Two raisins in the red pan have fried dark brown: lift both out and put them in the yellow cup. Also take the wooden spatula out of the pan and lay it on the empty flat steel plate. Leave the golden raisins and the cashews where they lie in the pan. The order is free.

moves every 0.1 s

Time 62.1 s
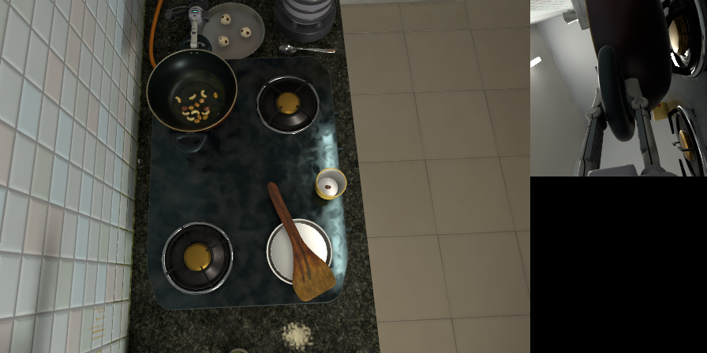C575 R453722406501497400500600497014

R500504499504500500518
R500502499
hold
R501502500
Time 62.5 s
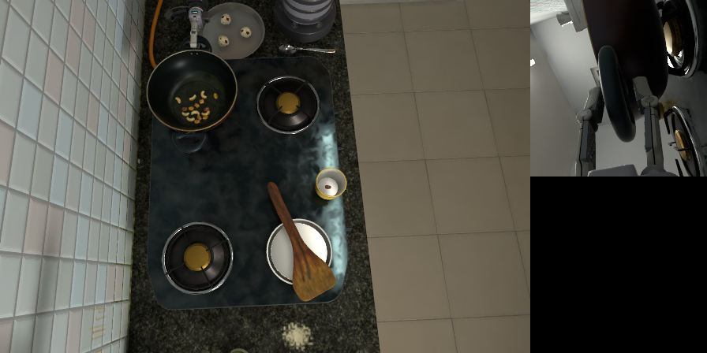C575 R453722406501500400500600500033

hold
hold
hold
R499500508
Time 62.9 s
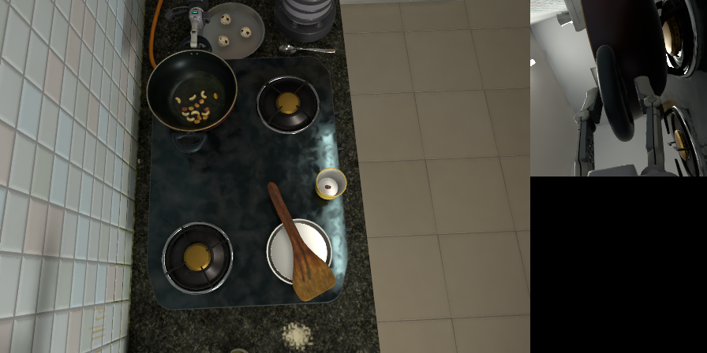C575 R453723406501500400500600500033

R499500518
R499499532500499500500
R500497540500498498500
R500490532502491492500
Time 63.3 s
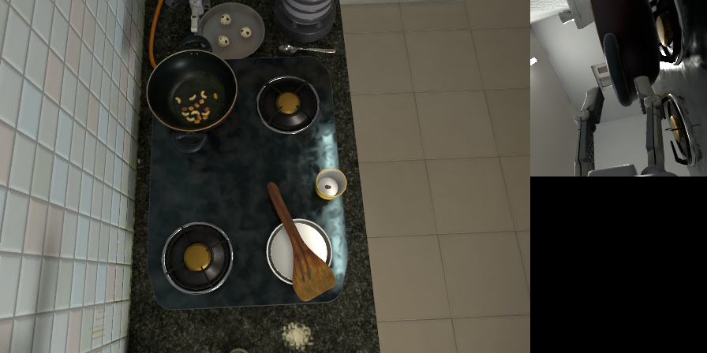C575 R453722419503500400503600500033

R500481518505484485500
R500476506508481481500
R501476501510481481503
R501478497512482482500
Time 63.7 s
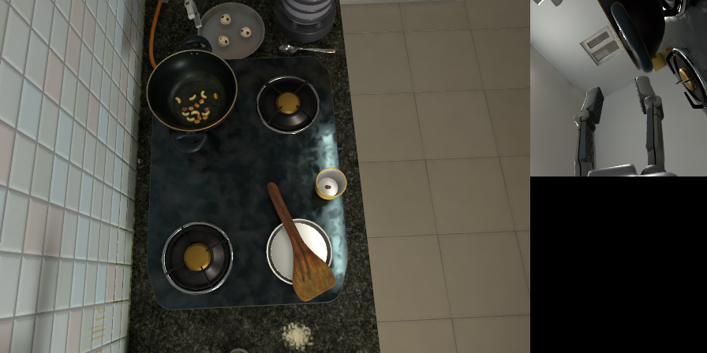C575 R453712422530508405526595516035

R500480495515482483500
R499483491517483484500
R498487488519484485500
R498491485521486487500
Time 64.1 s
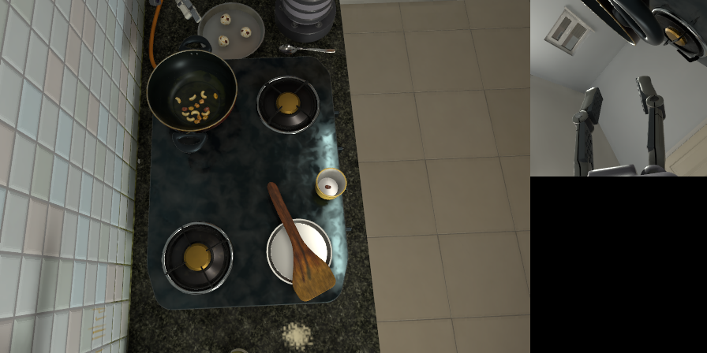C575 R453706418555521419539580547036

R498494482523487489500
R497497479525489492500
R497500477526490494500
R497501475527492496500
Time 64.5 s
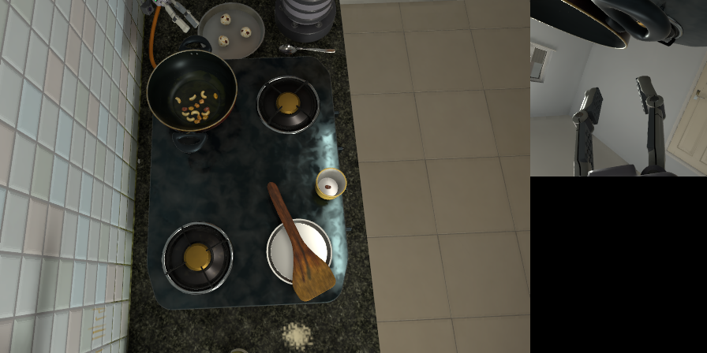C575 R452705409570539440536552577036

R497501475528494497500
R496501475528496500500
R496502474528498503500
R496502473527500506500
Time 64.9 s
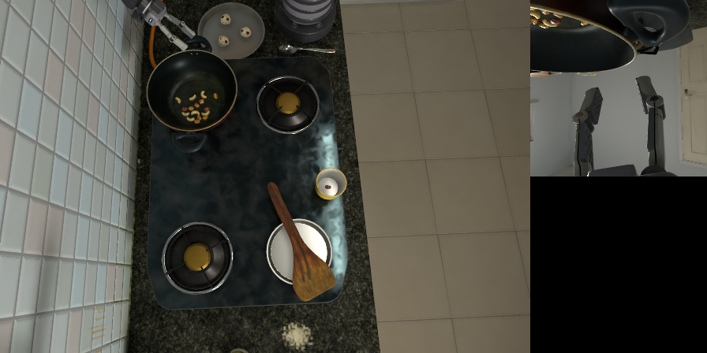C575 R450705398572560464532517593036

R496501474527502509500
R495501474526504511500
R496501473524506513500
R496502472522509516500
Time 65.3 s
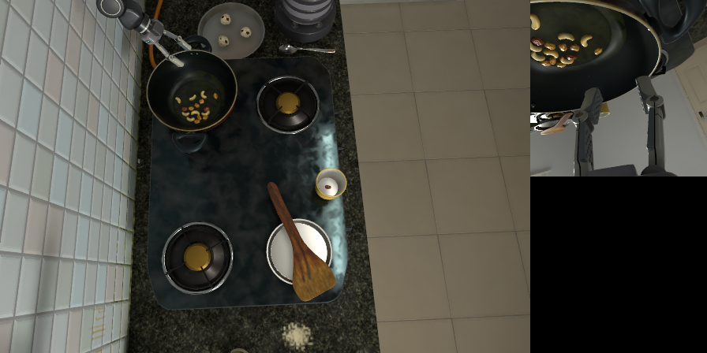C575 R448706387559580486538489592036

R495501472520511518500
R495501473517513519500
R495502473514514520500
R495506473511515522500
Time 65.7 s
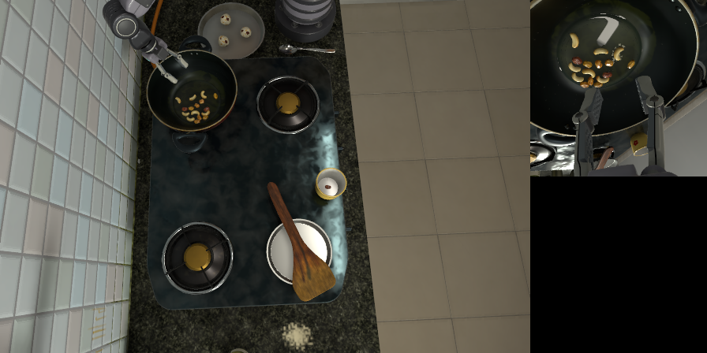C575 R446706377537593497555481581036

R495512475508516522500
R497523479504516521500
R498532484501514519500
R499531492500510514500
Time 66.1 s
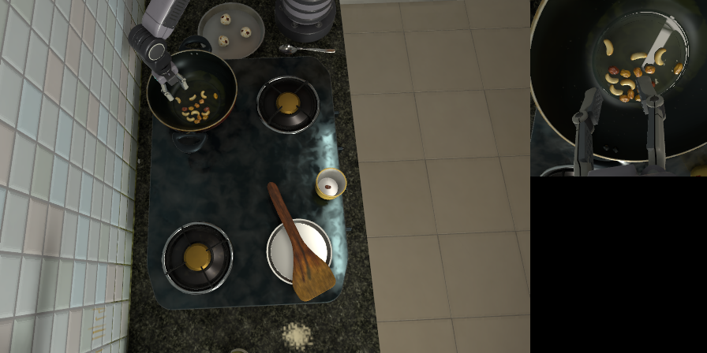C575 R445715368507600500576495565036

R499523497500506508500
R500512500
R500504500
hold
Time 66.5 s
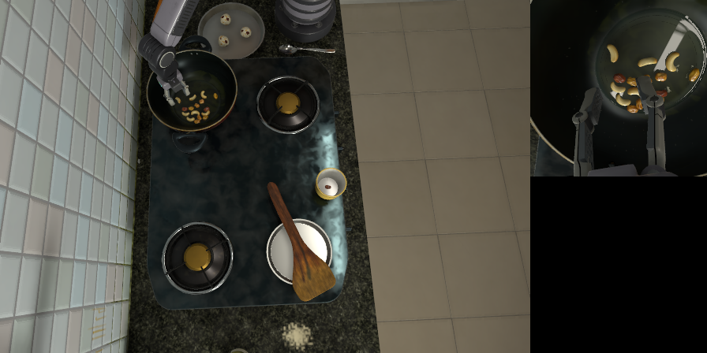C575 R444721367500600500579500561036

R500500500
R500501500500500500487
R500506500
R500512499
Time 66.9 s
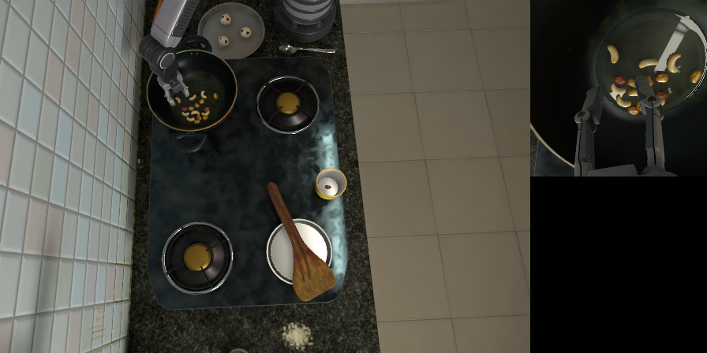C575 R444722367500600500579500561033

R501518498
R501522498
R500520499
R500516500
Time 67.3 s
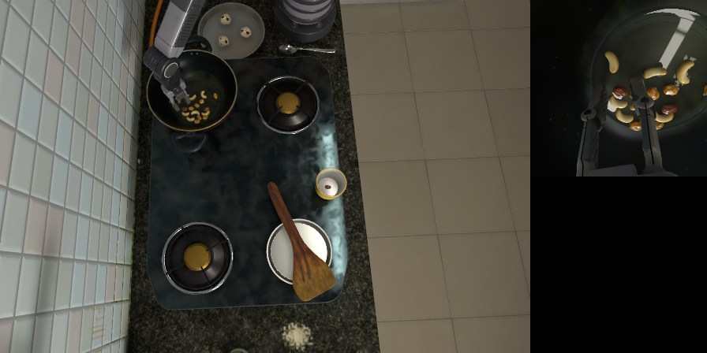C575 R444731366500600500579500561023

R500511500
R500509500
R500505500
hold
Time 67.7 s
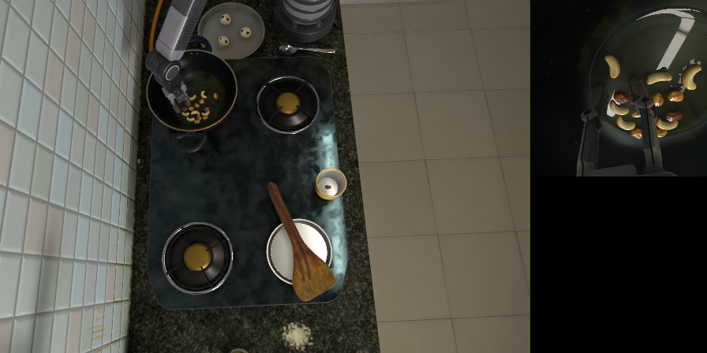C575 R444733366500600500579501561023

hold
R500501500
R501500500
R502500499
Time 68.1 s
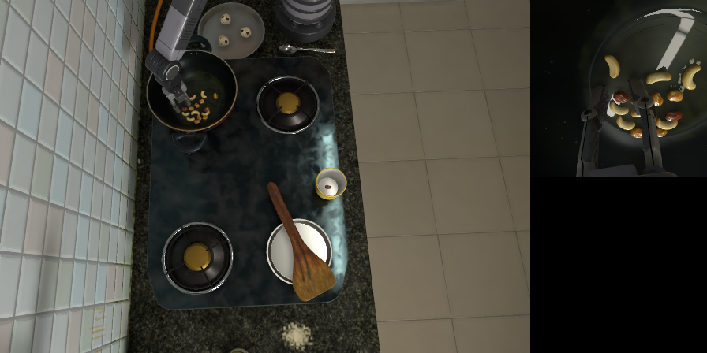C575 R444733366500600500579500561023

R502500498500500500484
R502501498
hold
hold
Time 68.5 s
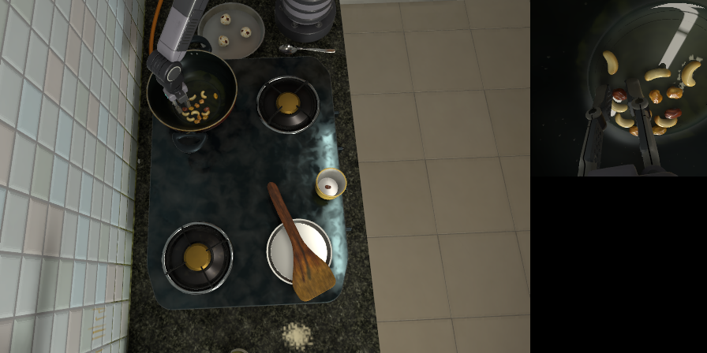C575 R445733366500600500579501561015

hold
hold
hold
hold
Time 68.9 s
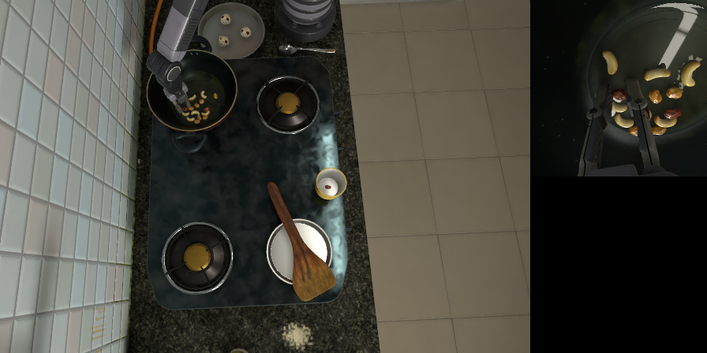C575 R445733366500600500579500561014

R500493500
R500485500
R499480499
R499482500
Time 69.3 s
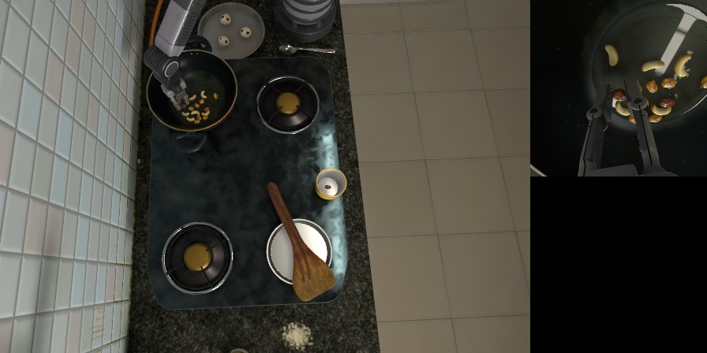C575 R445727366500600500579500561014

R500488500
hold
hold
hold
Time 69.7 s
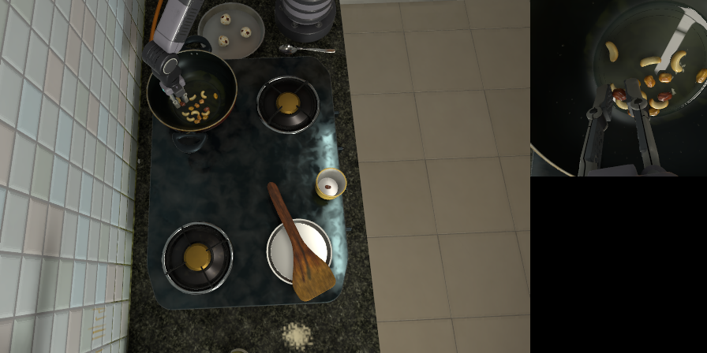C575 R445725366500600500579500561014

R500492500500499500500
R500482500500498500500
R501466499500496500500
R505458497500493500500
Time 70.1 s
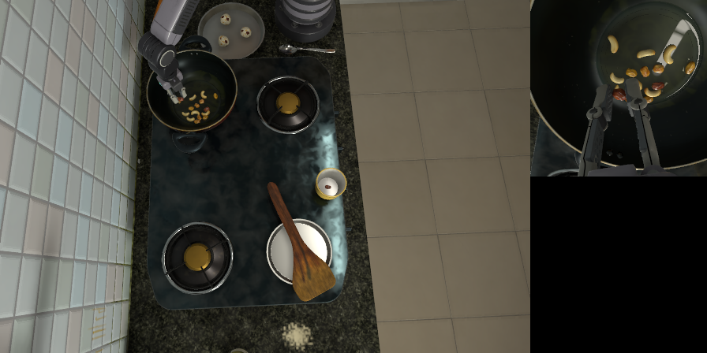C575 R445715365500600500577500564014

R519462489500491500500
R534474481500490500500
R544489476500490500500
R546499475499491500500
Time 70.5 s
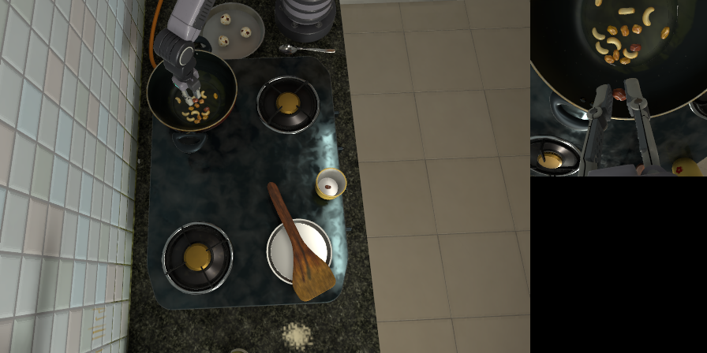C575 R460707357499600499567501575014

R548504474499492500500
R549504474500492500500
R549504474500491500500
R548504474500491500500
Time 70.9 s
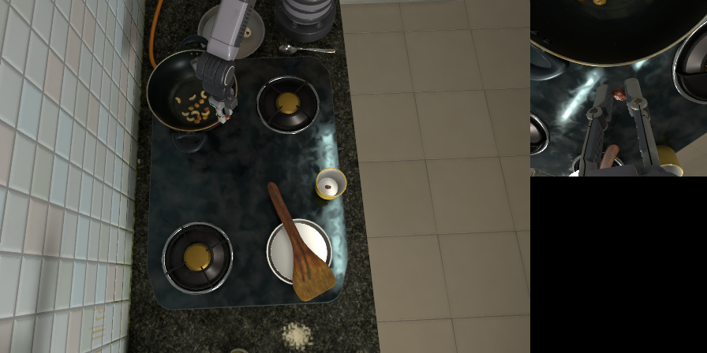C575 R480708346499600499557501582014

R548504474499491500500
R549504474499491500500
R548503474499491500500
R548504473500491500500
